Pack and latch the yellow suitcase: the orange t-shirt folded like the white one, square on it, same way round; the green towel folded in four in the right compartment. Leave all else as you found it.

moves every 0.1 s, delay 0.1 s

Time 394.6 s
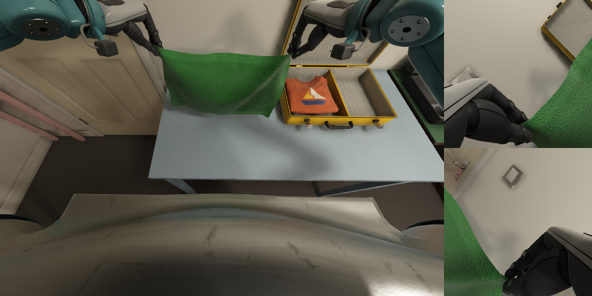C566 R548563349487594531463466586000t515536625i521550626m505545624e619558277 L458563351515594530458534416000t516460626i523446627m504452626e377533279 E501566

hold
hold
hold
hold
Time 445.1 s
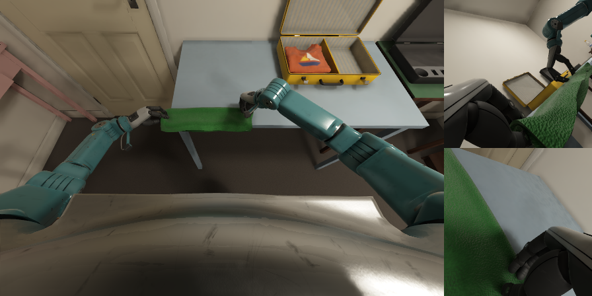C566 R527635354501600497463503593016t515531624i521562625m504563625e590586283 L439637349566564539445577468002t515464625i522446627m503447626e400594263 E501566

L501492500
L502486500
L505481500
L509477500
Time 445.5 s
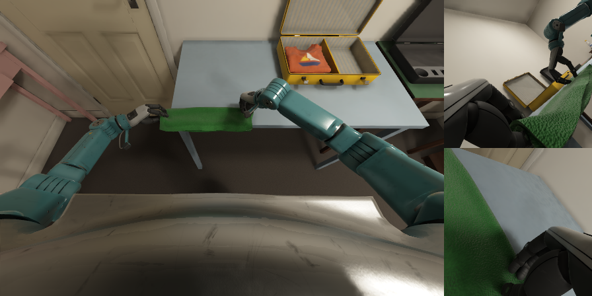C566 R527635354501600497463503593016t515531624i521562625m504563625e590586283 L439633349566564539445576467002t515464625i521447626m503448626e398593262 E501566

L512474500
L515474500
L516474500
L517475500
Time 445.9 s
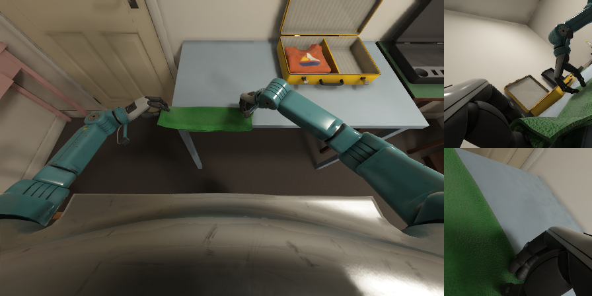C566 R527635354501600497463503593016t515531624i521562625m504563625e590586283 L446621349566565539444576467002t515465625i521448626m503448626e393591257 E501566

L518477500e497498497
L520478501
L521479501
L521480501
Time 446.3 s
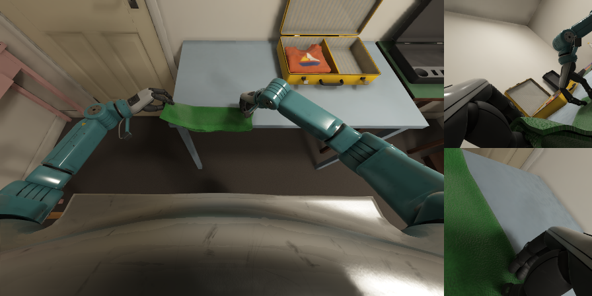C566 R527635354501600497463503593016t515531624i521562625m504563625e590586283 L453612349566565539444576467002t515465625i521448626m503448626e392590257 E501566

R501502500 L522481501
R501499500 L524483501500500500500
R501494500 L526484501500500501500
R502488500 L527487501500500503500
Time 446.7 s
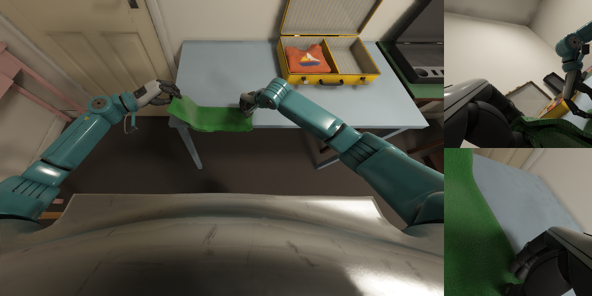C566 R527634353501600496463504593017t515531624i521562625m504563625e590586283 L464604349565565539444576467002t515465625i521448626m503448626e390587260 E501566

R503483500 L527487501500500504500
R506481498502502501500t500497500i500503500m500503500 L528488500500500505500
R510481496505503502500m500504500 L528490500500500505500
R515483493506504502500i500503500e520496490 L529492500500500505500
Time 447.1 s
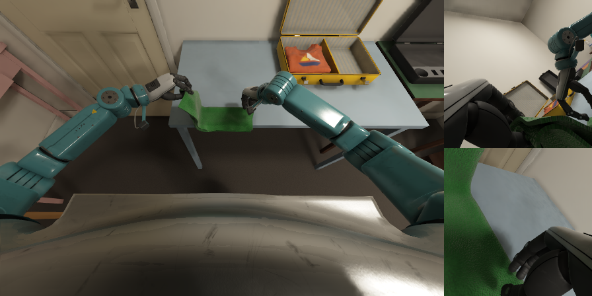C566 R529628353500600499464501593020t515529624i521564625m504564625e592584283 L474600349561569539440572467002t515465625i521448626m503448626e389583265 E501566

R518486492505504501500 L529494500500500505500
R518489492504503501500 L525497501500500506500
R516492493503502501500 L520499500500500507500e500477525
R516493493503502501500 L518500499500501507500e504484520
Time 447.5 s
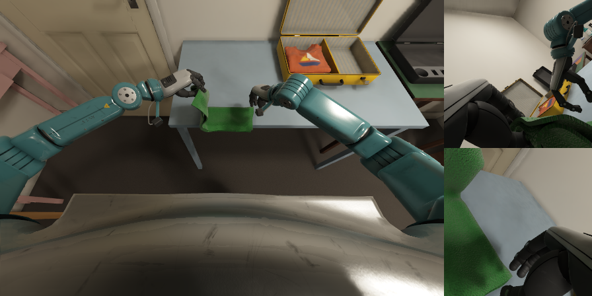C566 R536622350499600506469494595024t515528624i521566625m504567625e600583279 L484598350555573539434567467002t515465625i521448626m503448626e388574276 E501566

R518493492503503501500 L521502498500501509500
R521492491504503502500 L524504500500500512500
R523492490504503502500 L525508501500499513500e530528507
R524494489504503501500 L526509502500499513500e533527508
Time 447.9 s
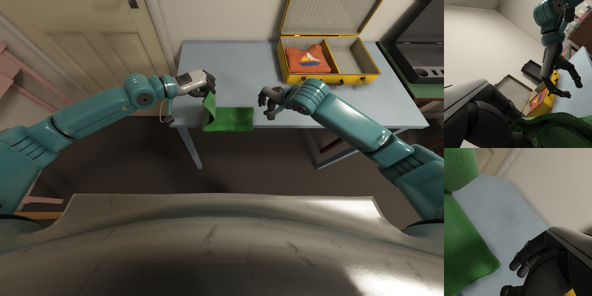C566 R544619347497599511473488595024t515528624i521567625m504567625e608582273 L493600349545581539425557468002t515465625i521448626m503448626e393574282 E501566

R524496488505503501500 L526510501500499513500m501506497e535523508
R524498488505504501500 L525510501500500514500e536519509
R524499487506505501500 L524510500500500514500e536516508
R523501487506505501500 L523511500500500513500e536513507
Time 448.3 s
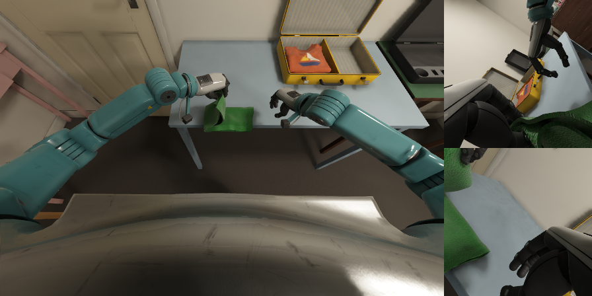C566 R554617342496598519478481596024t515528624i521567625m504567625e616578263 L503604350528588539415542468002t515465625i521449626m504448626e407583285 E501566

R523501486506505501500 L521510500501500513500e535511506
R523500486506506501500 L520510500501500513500e535509506
R522501485506506501500 L519511500500500514500e535507505
R521500486506505501500 L518511500500500514500
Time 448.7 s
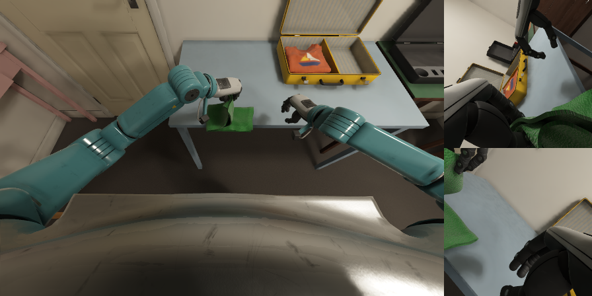C566 R564617336496596528486472595024t515528624i521567625m504567625e623574252 L511608350511591540409526468002t515466625i521449626m504448626e422588288 E501566

R520500487506505501500 L518511499500500513500
R517501488505504501500 L517512500500500513500
R513501490504503500500 L516513500500500513500
R509500493503502500500 L514512500501500513500
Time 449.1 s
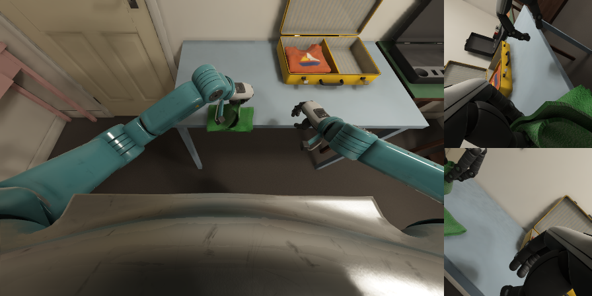C566 R571617331497593535492464593024t515528624i521567625m504567625e628569243 L518614350494591540406507467002t515466625i521449626m504449626e435588291 E501566

R505500497 L512512500500500512500
L510510500500500510500e517490509
L507508500500500508500e511491508
L504505500500500505500e508494505
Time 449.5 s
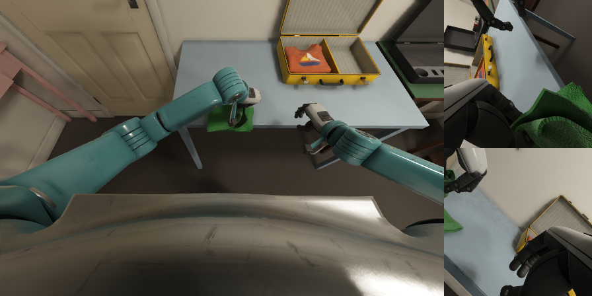C566 R573617330497593537494462592024t515528624i521567625m504567625e629567241 L522618350479589540406492467002t516466625i521449626m504449626e444585294 E501566

L502503500500500503500
hold
hold
hold
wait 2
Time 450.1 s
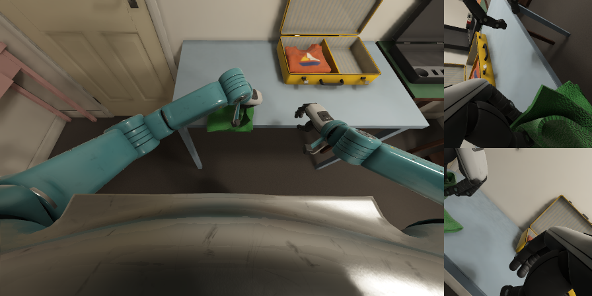C566 R573617330498593537494463593024t515528624i521567625m504567625e629567241 L523619350475588541406489467002t516466625i521449626m504449626e446583295 E501566

L501502500
L503503500500500501500
L505505500500500502500
L506507500500500503500
L508509500500500504500
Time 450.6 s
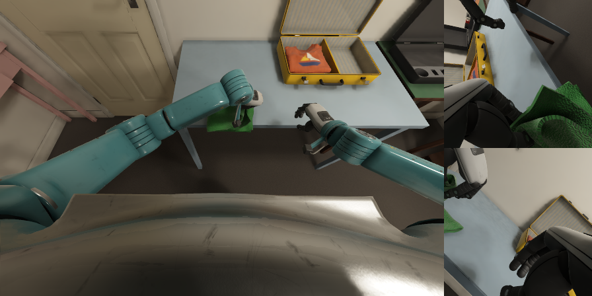C566 R573617330498593537494463593024t515528624i521567625m504567625e629567241 L523620350474588541406488467002t516466625i521449626m504449626e448583295 E501566

L509511500500500505500e513493503
L509511500500500505500e513491505
L507512501500500505500e512491504
L507512500500501504500e511493502
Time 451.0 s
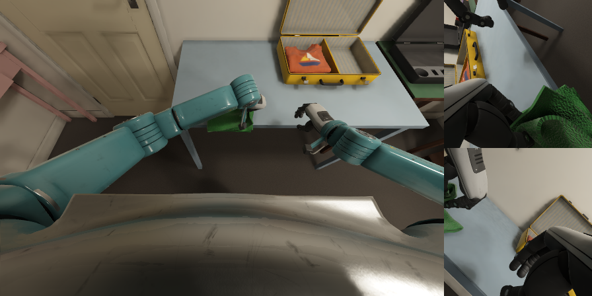C566 R573617330498593537494463593024t515528624i521567625m504567625e629567241 L527625350468586541407481467002t516466625i521449626m504449626e453581296 E501566

L506511500500500503500e510495501
L505511499500500503500e509496501
L504511499e508497500
L503508500500500502500e506498499
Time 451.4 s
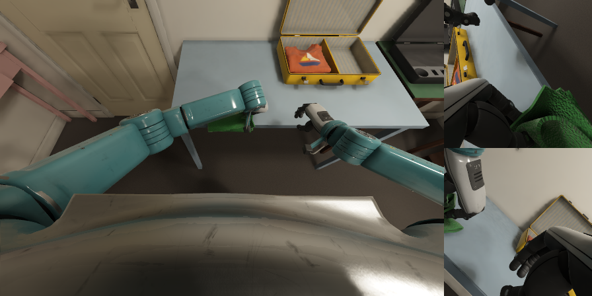C566 R573617330498593537494463593024t515528624i521567625m504567625e629567241 L529630350464584541408476467002t516466625i521449626m504449626e458578297 E501566

L502505500
hold
hold
L500500500
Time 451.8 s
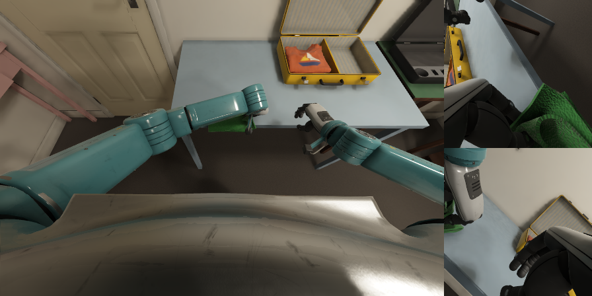C566 R573617330498593537494463593024t515528624i521567625m504567625e629567241 L530632350462583541409475467002t516466625i521449626m504449626e460578297 E501566

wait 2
Lt501485496i499509497m500503498
Lt500495498i500499500m500495500
Lt500505499i500487500m500486500
Lt500508499i500487499m500485500
Lt500509500i500483499m500487500
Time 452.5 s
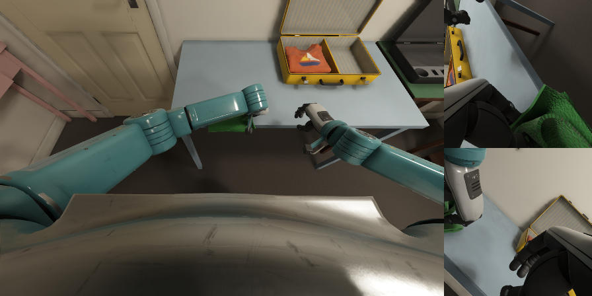C566 R573617330498593537494463593024t515528624i521567625m504567625e629567241 L530632350462583541409475467011t515468624i521444626m504440625e460578297 E501566

Lt500505500i500490499m500494500
Li500495500
hold
hold
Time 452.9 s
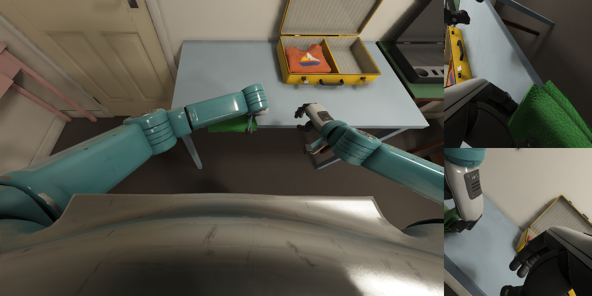C566 R573617330498593537494463593024t515528624i521567625m504567625e629567241 L530632350462583541409475467028t515475624i521432625m504431625e460578297 E501566

Li500501500
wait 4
L502500500
L504500500500500498500
L508498500500500497500
L512497500500500495500
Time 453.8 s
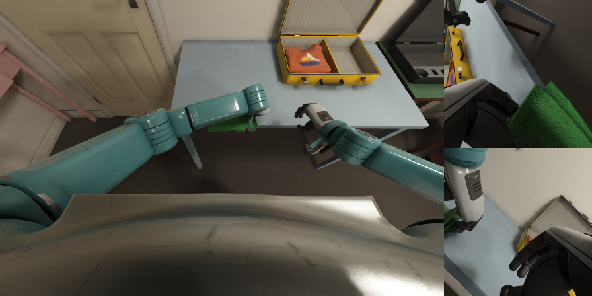C566 R573617330498593537494463593024t515528624i521567625m504567625e629567241 L531632350463584541409476467028t515475624i521432625m504431625e460578296 E501566

L515494500500500494500
L516491499500500493500e506503495
L513486498500500492500e501506495
L506482496500500490500e491509496
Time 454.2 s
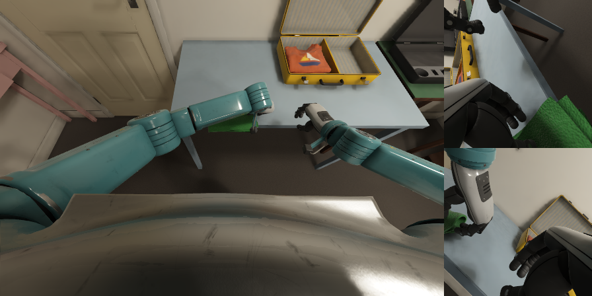C566 R573617330498593537494463593024t515528624i521567625m504567625e629567241 L537630350470586540407483467028t515475624i521432625m504431625e462578295 E501566

L498480497500500490500e483510498
L494480496500500491500e481510498
L492480495500500492500e481509498
L491480495500500493500e483508498
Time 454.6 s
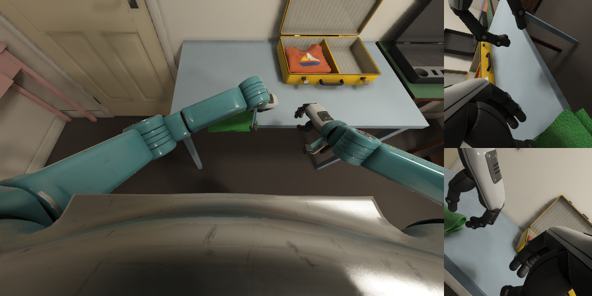C566 R573617330497593537494463593024t515528624i521567625m504567625e629567241 L538622348482590540406496467028t515475624i521432625m504431625e457582294 E501566

L491481495500500494500e485506498
L492484495500500495500e488505498
L494487496500500496500e491504498
L495490498500500497500
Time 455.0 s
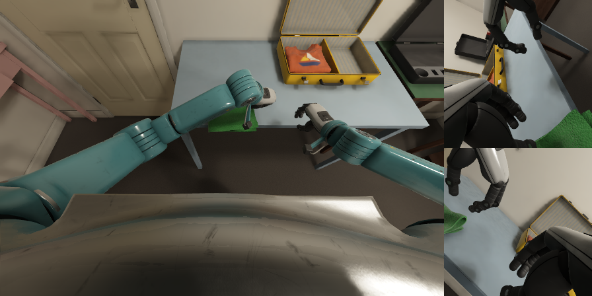C566 R573617330497593537494463593024t515528624i521567625m504567625e629567241 L534614346491591540406505468028t515475624i521432625m504431625e451585293 E501566

L497494499
hold
hold
L500500500
